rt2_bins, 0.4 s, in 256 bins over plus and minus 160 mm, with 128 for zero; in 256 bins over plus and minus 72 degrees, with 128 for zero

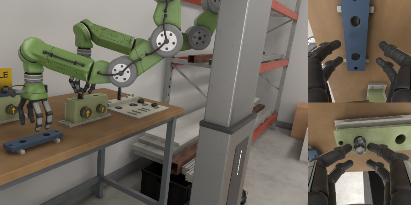R 493 148 143, 0 1 -100, -3 -100 -1, 28, tips 18 -21 146, 18 22 147, -18 21 146, -18 -21 146. L 436 414 68, 0 0 -100, 100 0 0, 70, tips 18 44 147, 18 -42 147, -18 -42 147, -18 43 147. Base. Camera -428 957 426, 54 -80 -25, -81 -58 9

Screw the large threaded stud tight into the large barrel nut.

0 127 128 128 128 128 124 242 128 131 128 128 123 127 128 125 128 128 131 128 128 128 128 128 128 128 113 128 128 128 128 128 128 128 128 128 128 128 128 128 128 128
